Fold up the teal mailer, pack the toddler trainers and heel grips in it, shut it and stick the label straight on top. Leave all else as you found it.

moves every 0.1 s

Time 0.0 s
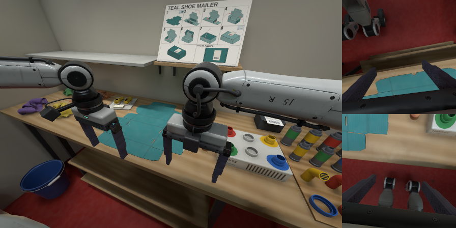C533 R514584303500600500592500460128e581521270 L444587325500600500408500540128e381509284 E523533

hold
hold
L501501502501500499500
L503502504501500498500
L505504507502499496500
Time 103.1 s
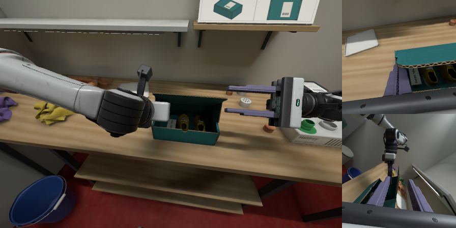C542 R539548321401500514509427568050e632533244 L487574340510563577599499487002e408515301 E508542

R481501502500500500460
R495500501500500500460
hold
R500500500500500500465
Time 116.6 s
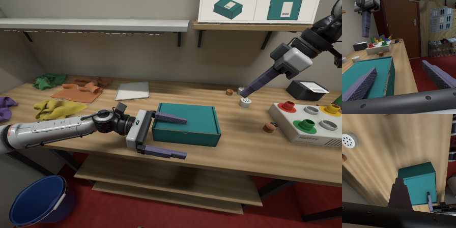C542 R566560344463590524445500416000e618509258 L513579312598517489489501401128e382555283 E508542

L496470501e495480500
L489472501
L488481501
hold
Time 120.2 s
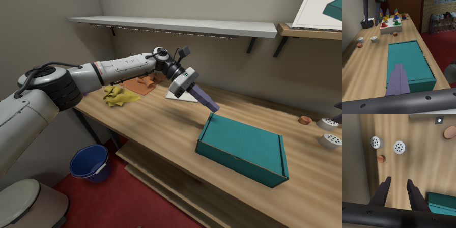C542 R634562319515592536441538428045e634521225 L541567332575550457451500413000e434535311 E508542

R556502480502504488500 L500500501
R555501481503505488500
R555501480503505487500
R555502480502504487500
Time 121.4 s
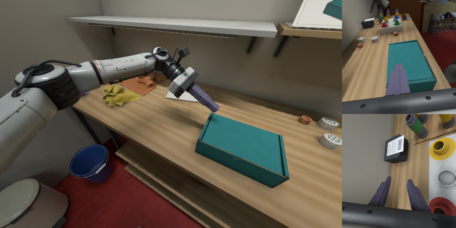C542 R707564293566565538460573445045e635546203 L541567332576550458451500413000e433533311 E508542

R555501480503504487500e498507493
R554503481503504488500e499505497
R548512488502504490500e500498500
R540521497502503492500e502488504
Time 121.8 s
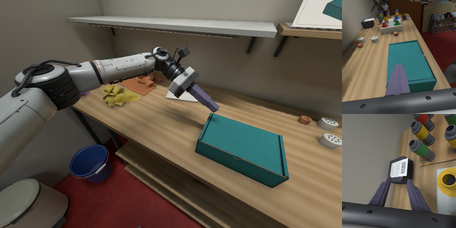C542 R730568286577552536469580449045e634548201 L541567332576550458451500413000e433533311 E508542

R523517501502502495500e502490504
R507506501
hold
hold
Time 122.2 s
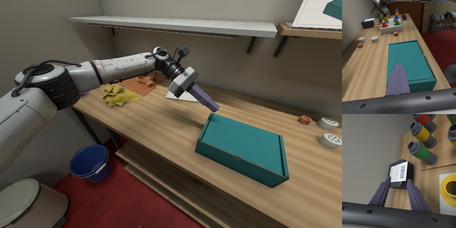C542 R733571286579549536471582451045e635545202 L541567332576550458451500413000e433533311 E508542

R500500501
hold
R503506503
R510517506
R515522507
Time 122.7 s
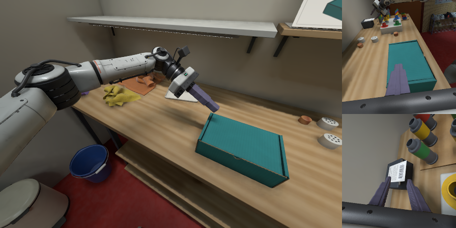C542 R736576288579550536471582451045e635543204 L541567332576550458451500413000e433533311 E508542

R514516507
R512507506
R511503505
R511502505
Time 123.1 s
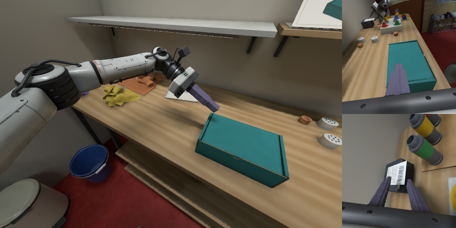C542 R742579290579549536471582451045e636538212 L541567332576550458451500413000e433533311 E508542

R513503506e501495520 Le500500501
R511503506
R505502503
hold
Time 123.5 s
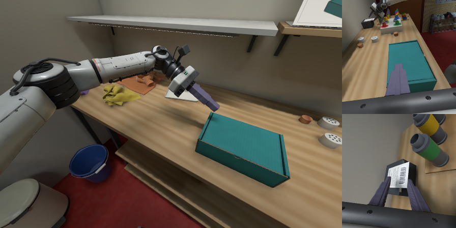C542 R745579292579549536471582451045e636535218 L541566332576550458451500413000e433533311 E508542

R500500499
R500501500499500500460
R500500500499500500460
R500500500500500500460
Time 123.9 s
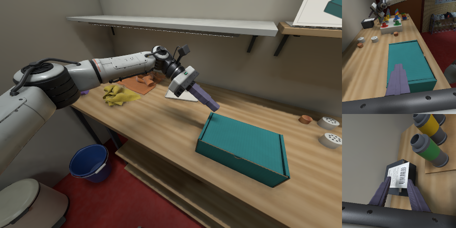C542 R746579292579550535471582450035e636535219 L541566332576550458451500413000e433533311 E508542

hold
R500500499500500500476
hold
R500493500
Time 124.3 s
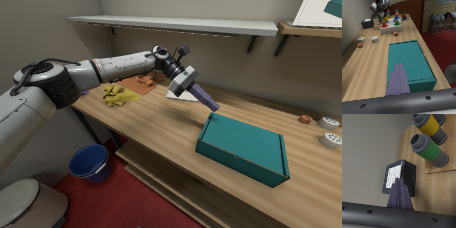C542 R746579292579550536471582451000e636535218 L541566332576550458451500413000e433533311 E508542

R499479499
R498467497
R497463495
R497464494
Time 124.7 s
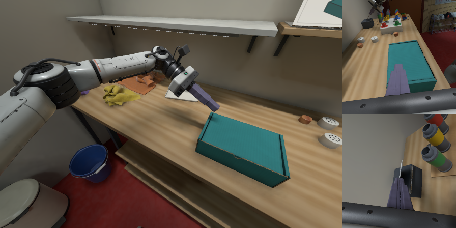C542 R745565290579550536471582450000e636535215 L541566332576550458451500413000e433533311 E508542

R497465493
R497471495
R498485498
R500497499
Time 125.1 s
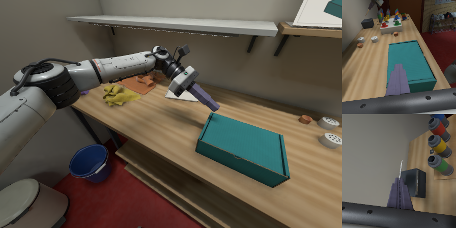C542 R743556289579550536471582450000e636534213 L541566332576550458451500413000e433533311 E508542

hold
hold
R476501504
R452501507e498518471
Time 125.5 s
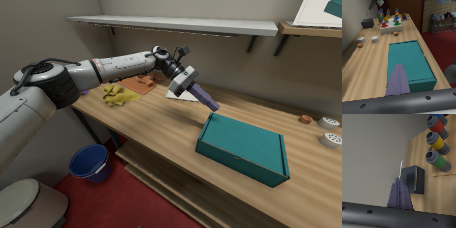C542 R736556290579550536471582450000e636537211 L541567332575550458451500413000e433533311 E508542

R443498507e497516473
R440500508
R439501508
R438500508
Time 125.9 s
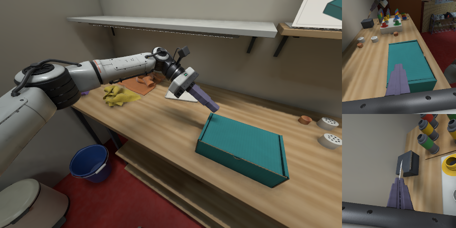C542 R710556293579549536471582451000e635543201 L541567332575550457451500413000e433533311 E508542

R438501508
R438502508500499501500
R438501508e500502503
R438501508
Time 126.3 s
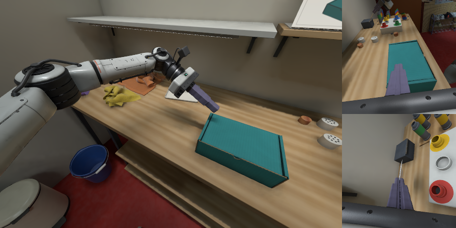C542 R683557296579549537472582451000e634545199 L541567332576550458451500413000e433533311 E508542

R438500509
R438502509
R437501509
R437501508
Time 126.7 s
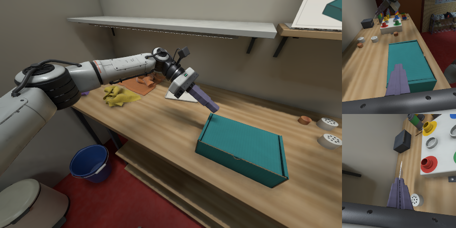C542 R656557300579549537472582451000e636539207 L541568332575550458451500413000e433533311 E508542

R438501508
R438502509
R437502509e491464556
R436502509499499501500e481450557
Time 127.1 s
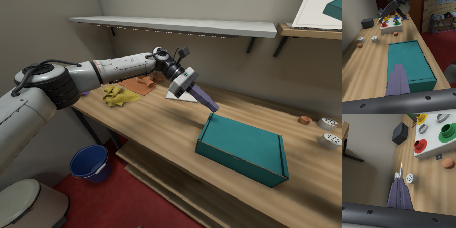C542 R632557303579549537472582451000e635526228 L541567332575550458451500413000e433533311 E508542

R438500508e469439556
R439500507e458441556
R439500507e449450554
R438501508e440453547
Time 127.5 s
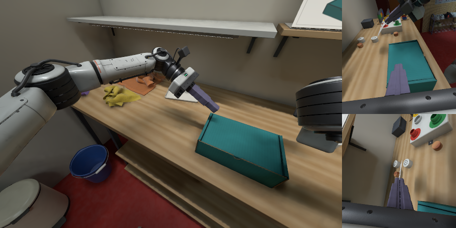C542 R602557307579549537472582450000e618501252 L541567332575550458451500413000e433533311 E508542

R437501508e429453538
R437501507e422455526
R438500507e420463516
R439500508e423473509
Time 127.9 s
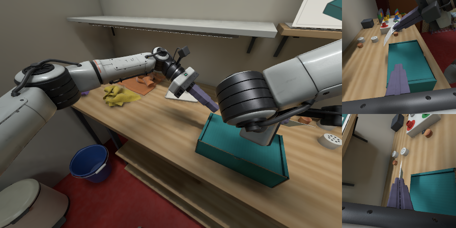C542 R574557310579549537472582450000e584482265 L541567332575550457451500413000e433533311 E508542

R439500508e432487509
R440501508e437495505
R460502505e456497499
R485500502500499500500
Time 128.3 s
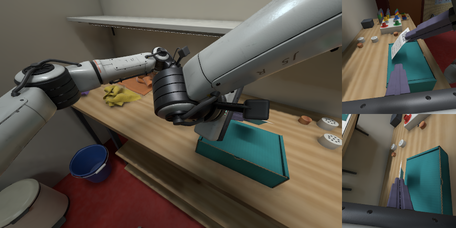C542 R554557313579549537472582450000e558478267 L541567332576550458451500413000e434533311 E508542

hold
hold
hold
hold
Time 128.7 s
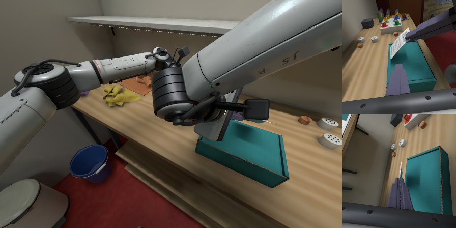C542 R554557313579549537472582450000e557478267 L541567332576550458451500413000e433533311 E508542

R506512497
R510523494
R507522493
R500517493 L503501498
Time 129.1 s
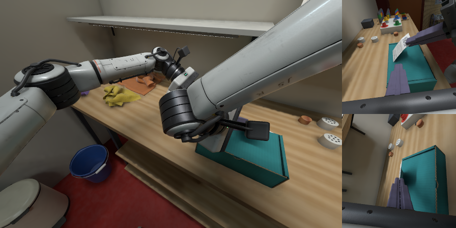C542 R557565311579549537472582450000e557480269 L541567332576550458451500413000e433533311 E508542

R496515492 L519505491
R495515492 L537510484
R496516492 L545512480
R497516493 L544513480
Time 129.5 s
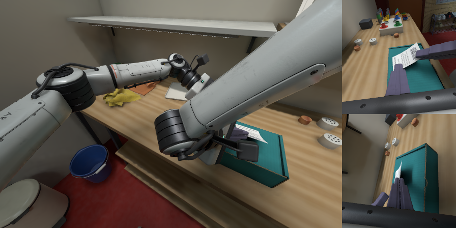C542 R555572307579549537472582450000e553483272 L557571325575550457451500413000e442535311 E508542

R497516495 L542518482
R497516496 L538521484
R499510498 L523518490
R500503499500500500514 L507513497
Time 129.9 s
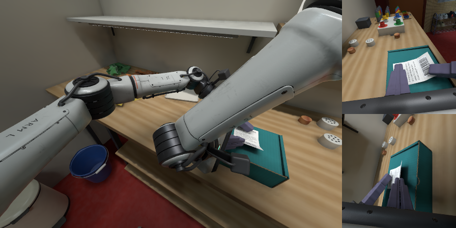C542 R554577306579549537472582450000e550487275 L570579319575550457451500413000e454540310 E508542

L499507501
R500500500
hold
L499505500
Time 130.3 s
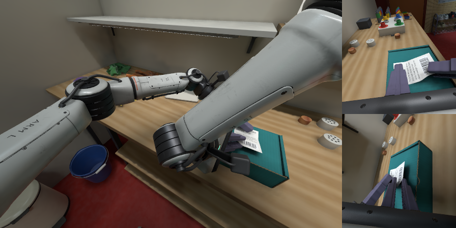C542 R554577306579549537472582450014e550487275 L570579319576549457451500413000e454541310 E508542

hold
R499498499499500502500
R493492492495494508500
R491485485492489515500
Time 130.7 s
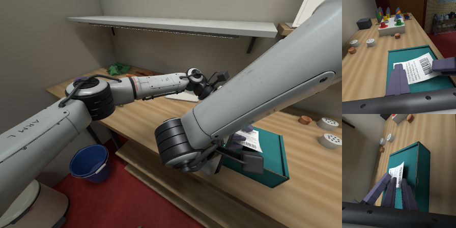C542 R552574303572557539469577444014e554484273 L570579319576549457451501413000e454541310 E508542

R507477483490490516500
R527472484489492514500 L499505499
R534474488491492515500e590494448 L495505492
R533478492494491516526e586508441 L490505484
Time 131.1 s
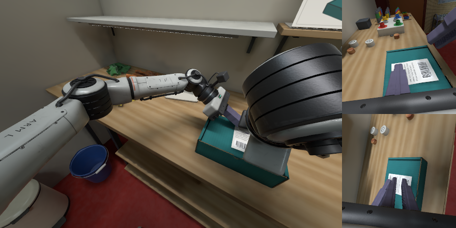C542 R562563297550578539461560430014e589477256 L568579317576549458451501413000e452540311 E508542

R530483496498490517500e580524439 L487506481
R527488498501490518500e573540442 L488505482
R525491499503491518500 L488506481
R525492498504491517500 L488506481
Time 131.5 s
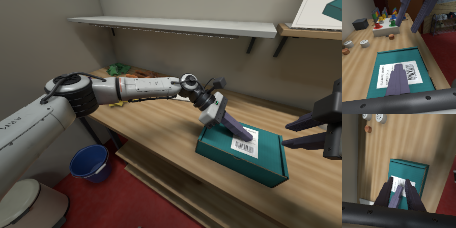C542 R574558296520586546457550425040e623495230 L564580309576549458452501413000e443539312 E508542

R525493496505490517500 L488506482
R524496493506490517500 L488506482
R523498491507491516500 L489505482
R522499490509491516500e500587461 L490505484
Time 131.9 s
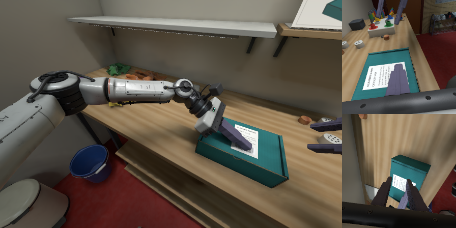C542 R584556292489582556457547423040e636533210 L560580301576549458451501413000e436538312 E508542

R525500488510490518500e487582457 L493505491
R529501485510489520500e477570456
R528500485511487520500e473554463
R527500486511487520500e475538472
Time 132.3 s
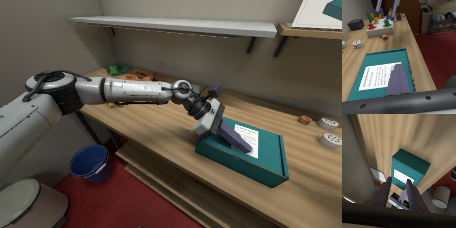C542 R596556286456563563456546423040e627565192 L559580300576549458451501413000e434537311 E508542

R527500487511487520500
R524500489509488517500
R514499494505493509500
hold
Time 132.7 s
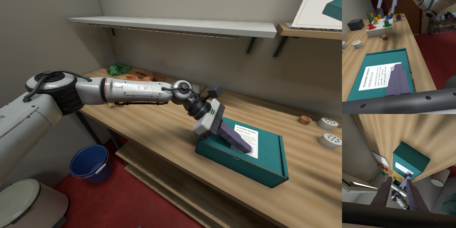C542 R604555282435545562457546422040e622573188 L559580300576549458451501413000e434537311 E508542

hold
hold
L491486506500500502540
L481469513e486478498
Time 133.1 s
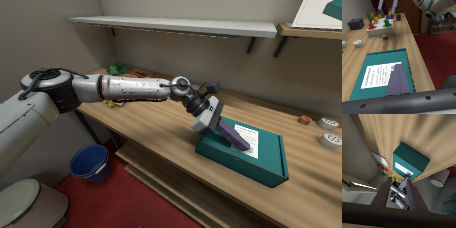C542 R604555282436546562457546422040e622572188 L556576301576550458451500413000e433536311 E508542

L469467521e476481496
L459480527e471492495
L454486531e469500494
R500500500 L454487531e472499493
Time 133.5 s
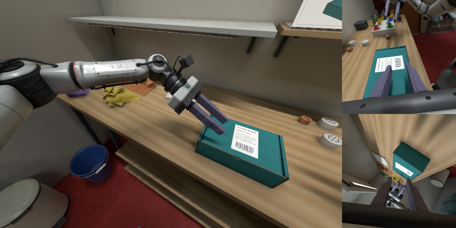C542 R604555282436546562458546422040e622572188 L538567313576550458451500413040e421531309 E508542

L454488531
L454487531
L454487531
L458488528
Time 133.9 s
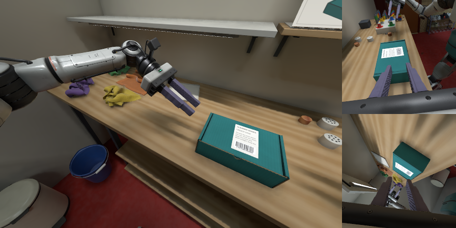C542 R604555282436546562458546422040e622572188 L520561326576550458451500413040e411530306 E508542

L474493517
L492498506
hold
hold
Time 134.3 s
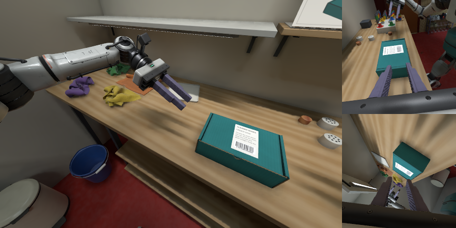C542 R604555282436546562458546422040e622572188 L513559330575550458451500413040e410530305 E508542

hold
hold
hold
hold
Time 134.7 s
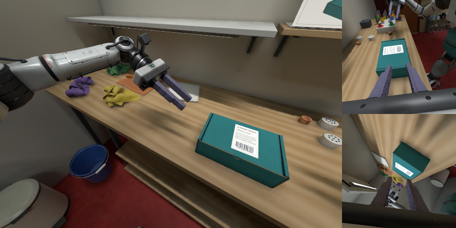C542 R604555282436546562458546422040e622572188 L514559330575550458451500413040e410530305 E508542

hold
hold
hold
hold
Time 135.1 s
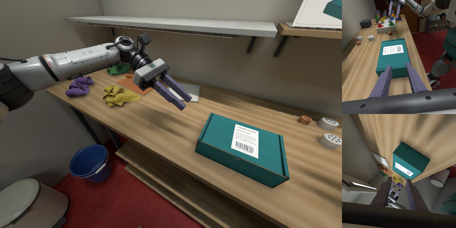C542 R604555282436546562458546422040e622572188 L514559330575550458451500413040e410530305 E508542

done
